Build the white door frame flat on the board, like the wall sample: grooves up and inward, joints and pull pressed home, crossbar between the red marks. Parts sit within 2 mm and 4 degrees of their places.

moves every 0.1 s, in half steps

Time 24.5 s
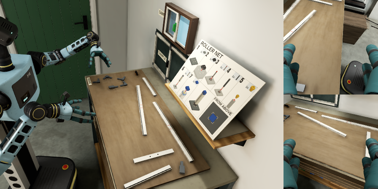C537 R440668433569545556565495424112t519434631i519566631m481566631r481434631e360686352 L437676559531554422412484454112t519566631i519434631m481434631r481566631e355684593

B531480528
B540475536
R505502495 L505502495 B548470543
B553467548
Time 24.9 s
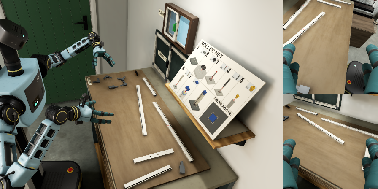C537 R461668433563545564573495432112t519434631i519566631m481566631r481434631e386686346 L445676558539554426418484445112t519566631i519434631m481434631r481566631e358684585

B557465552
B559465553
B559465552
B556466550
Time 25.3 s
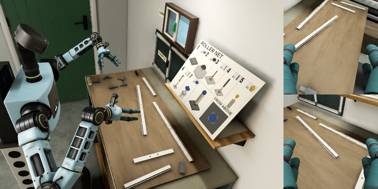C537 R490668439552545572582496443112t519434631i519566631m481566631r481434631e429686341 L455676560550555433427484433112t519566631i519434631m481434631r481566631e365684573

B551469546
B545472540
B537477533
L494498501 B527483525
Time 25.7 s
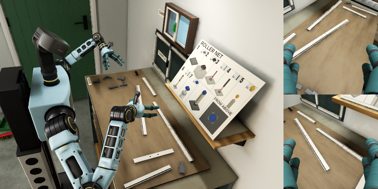C537 R510668445544545578588496453112t519434631i519566631m481566631r481434631e462685342 L462676562557555438435484426112t519566631i519434631m481434631r481566631e371684564

B516489516
hold
hold
hold
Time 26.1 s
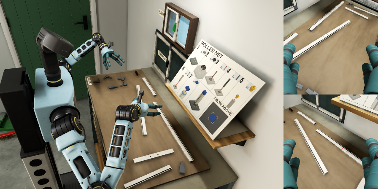C537 R512668447543545579589495455112t519434631i519566631m481566631r481434631e470685342 L462675562558554439436484425112t519566631i519434631m481434631r481566631e373685562

hold
hold
hold
hold
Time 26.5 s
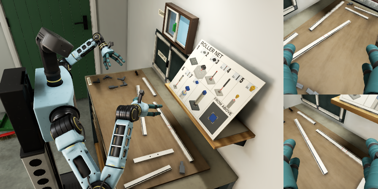C537 R513668447543545579589496454112t519434631i519566631m481566631r481434631e470686343 L462676562558554439436484425112t519566631i519434631m481434631r481566631e373684563

hold
hold
hold
Rt500501500i500499500m500499500r500501500 L500500498t500499500i500501500m500501500r500499500
Rt500512500i500488500m500488500r500512500 L503508503501496506500t500488500i500512500m500512500r500488500
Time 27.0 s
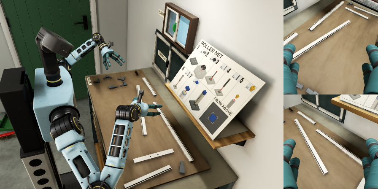C537 R512668447543545579589495454112t519434631i519566631m481566631r481434631e470686343 L462676562558554439436484425112t519566631i519434631m481434631r481566631e373684563

L509522506499488512500i500512500m500512500r500488500
Rt500511500i500489500m500489500r500511500 L517548516500476527500t500489500i500511500m500511500r500489500
Rt500511499i500490499m500490499r500510499 L527572525502464539500t500489500i500511500m500511500r500489500
Rt500511500i500489500m500489500r500511500 L535594534503450552500t500489500i500511500m500511500r500489500
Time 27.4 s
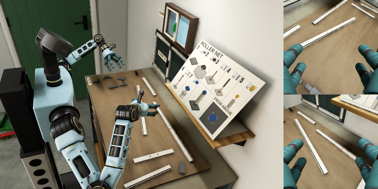C537 R512668447543545579589495454087t519449631i519552631m481552631r481448631e470686343 L465682565557561445446477419088t519551631i519448631m481448631r481552631e372682563

Rt500511500i500489500m500489500r500511500 L540608540505440559500t500489500i500511500m500511500r500489500
Rt500512500i500489500m500489500r500511500 L541612544509434559500t500489500i500511500m500511500r500489500
Rt500512500i500489500m500489500r500511500 L539610546512430558500t500489500i500511500m500511500r500489500e519414527
Rt500512500i500489500m500489500r500511500 L534602551517426553500t500489500i500511500m500511500r500489500e532440521
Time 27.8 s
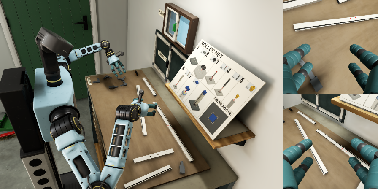C537 R512668447543545579589495454059t519464631i519539631m481539631r481461631e470685343 L471699571549579464483468407060t519537631i519461632m481461632r481539632e373672567

Rt500505500i500488500m500488500r500512500 L529594554523424546500t500489500i500512500m500512500r500488500e547494510
Rt500505500i500495500m500495500r500505500 L529580556528422539500t500495500i500510500m500510500r500490500
Rt500504500i500495500m500495500r500505500 L531568554532424532500t500496500i500505500m500505500r500495500
Rt500503499i500496499m500496499r500504499 L532550548534430524500t500496499i500504499m500504499r500496499
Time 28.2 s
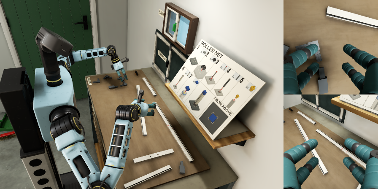C537 R512668447543545579589495454042t519472631i519530632m481530632r481470632e469685343 L475714581537592492528480406040t519528632i519472632m481472632r481528632e381673568

Rt500506499i500490498m500490498r500510498 L529536543533438516500t500493498i500508498m500508498r500492498
Rt500502499i500497499m500497499r500503499 L524526532528452510500t500499500i500502500m500502500r500498500
Rt500499500 L516520522523466505500
Ri500503501m500503501r500497501 Lt500503501
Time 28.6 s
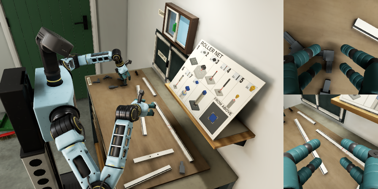C537 R512668447543545579589495454034t519475630i519525630m481525630r481475630e469685342 L479719587529595515555497416033t519524631i519475631m481475631r481525631e388678567

Ri500502501m500502501r500498501 L503506505
Li500499500m500499500r500501500
hold
hold
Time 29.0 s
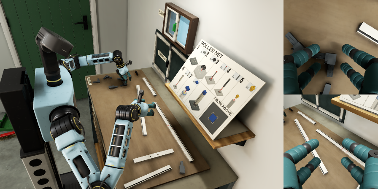C537 R512668447543545579589495454037t519473631i519527631m481527631r481473631e469685342 L480720588528594520558500418036t519526631i519474631m481474631r481526631e389679567

hold
hold
R497498497 L497498497
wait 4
L494510499500498500500
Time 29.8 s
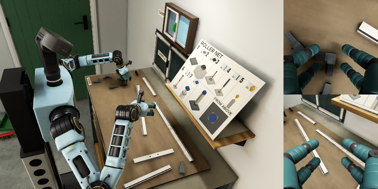C537 R512668447543545579589495454037t519473631i519527631m481527631r481473631e469685342 L480720588528594520558500418036t519526631i519474631m481474631r481526631e389679567

L492524498500496500500
L490534498
L493536496
L495532497
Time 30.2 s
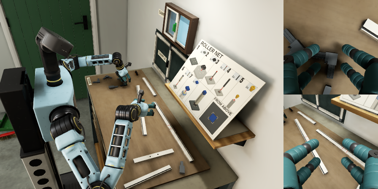C537 R512668447543545579589495454037t519473631i519527631m481527631r481473631e469685342 L479725588527594520559500419036t519526631i519474631m481474631r481526631e388680567

L496528499
L500520500
L504512501
hold
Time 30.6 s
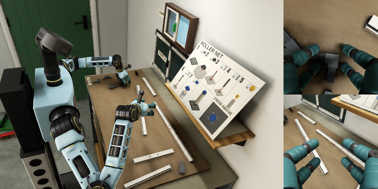C537 R512668447543545579589495454037t519473631i519527631m481527631r481473631e469685342 L479728588527594520559500419036t519526631i519474631m481474631r481526631e388681566

hold
hold
hold
hold
L500502502t500488500i500512500m500512500r500489500
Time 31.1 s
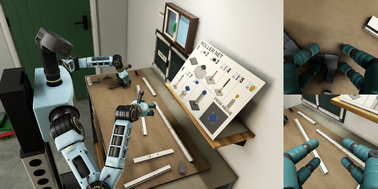C537 R512668447543545579589495454037t519473631i519527631m481527631r481473631e469685342 L479728588527594520559500419036t519526631i519474631m481474631r481525631e388681566

L502502502t500496499i500505499m500505499r500495499
Lt500493498i500511497m500511497r500489497
Lt500491497i500515495m500515495r500485495
hold
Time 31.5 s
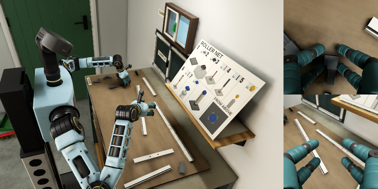C537 R512668447543545579589495454037t519473631i519527631m481527631r481473631e469685342 L479729588527594520559500419015t519516630i519486629m481481630r481518630e389681566

Li500509497
Li500503499
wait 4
L498498498
L498486498
L500472500500498500500
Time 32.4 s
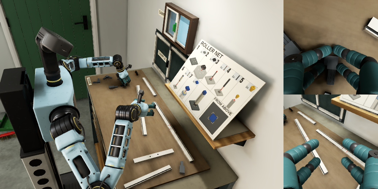C537 R512668447543545579589495454037t519473631i519527631m481527631r481473631e469685342 L479728588527594520559500419000t519510628i519494627m481481630r481518630e389681566

L507454504500490500500
L517444508500478500500
L539454517500454500500
L560472526500430500500
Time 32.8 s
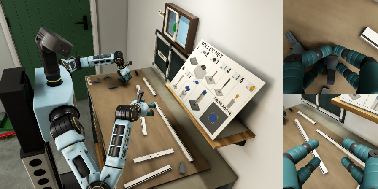C537 R512668447543545579589495454037t519473631i519527631m481527631r481473631e469685342 L482721590525594523567500425000t519510628i519494627m481481630r481518630e393681566

R498500498 L579486534500410500500
L590494538502398500500
L590500536502400500500e659480447
L581506530504408501500e645456446
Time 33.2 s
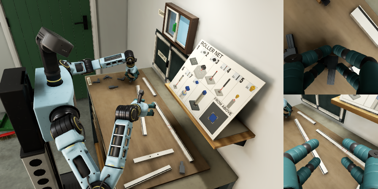C537 R512668447543545578589495454037t519473631i519527631m481527631r481473631e469685342 L494720596511595530594500466000t519510628i519494627m481481630r481518630e415683560

L558514523504430499500e610456455
L537524516504454499500
L518532510504474499500
L507538506
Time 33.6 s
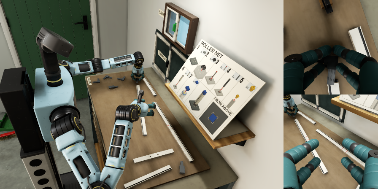C537 R512668446543545579589495454037t519473631i519527631m481527631r481473631e469685342 L502724599500594533600501497000t519510628i519494627m481481630r481518630e430677554

L502534502
L500526500
hold
hold
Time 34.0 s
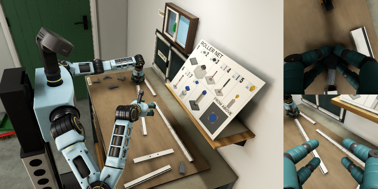C537 R512668447543545579589495454037t519473631i519527631m481527631r481473631e469685342 L502728600500594534600501499000t519510628i519494627m481481630r481518630e431678553

hold
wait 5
L498502491500506500500
L500504484500512500500
L500504480
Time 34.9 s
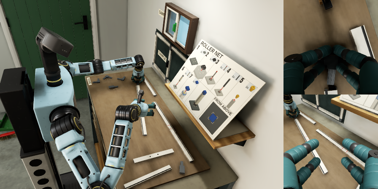C537 R512668446543545579589495454037t519473631i519527631m481527631r481473631e469685342 L503728599501594534600500497000t519510628i519494627m481481630r481518630e430679553

L500504482
L505504487
L508504493
L511504496
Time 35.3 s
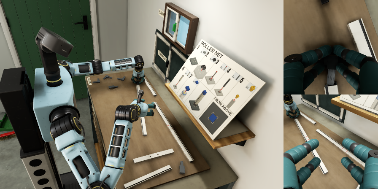C537 R512668446543545579589495454037t519473631i519527631m481527631r481473631e469685342 L503729597502594534600500494000t519510628i519494627m481481630r481517630e430679553

L511504498m500513496
L506504499500496498500
L500502498500490498500
L493504496500482498500
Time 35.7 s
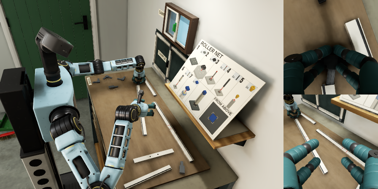C537 R512668446543545579589495454037t519473631i519527631m481527631r481473631e469685342 L504728597501594534600500496000t519510628i519494627m481481630r481517630e431679552

L488504491500474500500e504494501
L486504489500470500500
L484504488500470500500
L484504490500472500500
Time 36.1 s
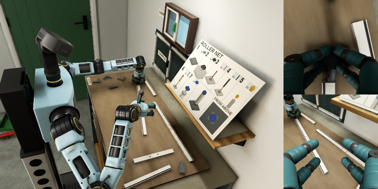C537 R512668446543545579589495454037t519473631i519527631m481527631r481473631e469686342 L503728595497594534600500509000t519510628i519494627m481482630r481518630e432678553

L485504493500478500500
L489504495500484500500
hold
hold
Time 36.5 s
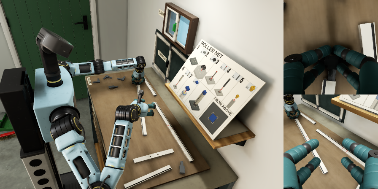C537 R512668446543545579589495454037t519473631i519527631m481527631r481473631e469686342 L502728595494594534598500519000t519510628i519494627m481482630r481518630e432678553

hold
L496504499
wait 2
L496502499t500501500
Lt500504501i500495502m500507498r500492498
Lt500510502i500487504m500499500r500500499
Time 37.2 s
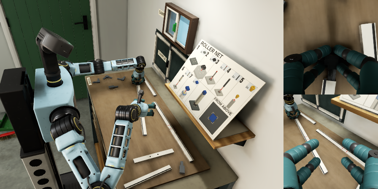C537 R512668446543545579589495454037t519473631i519527631m481527631r481473631e469686342 L502728594493594534598500520005t519513629i519492628m481482630r481519630e432678552

Lt500513503i500482504m500494501r500506501
Lt500511502m500493501r500507501
L496500499m500492501r500507501
Lm500492501
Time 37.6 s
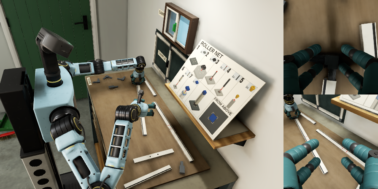C537 R512668446543545579589495454037t519473631i519527631m481527631r481473631e469686342 L501728594493594534598500520032t519525631i519476631m481477631r481523631e432678553

Lm500493501r500506501
L498492500
L496480499
L498470500
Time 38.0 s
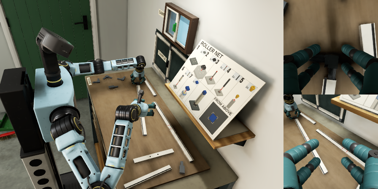C537 R512668447543545579589495454037t519473631i519527631m481527631r481473631e469686342 L501727594493594534598500520034t519525631i519476631m481472631r481528631e432678553

L496464499m500502500r500499500
L496472499m500503500r500497500
hold
L498492500
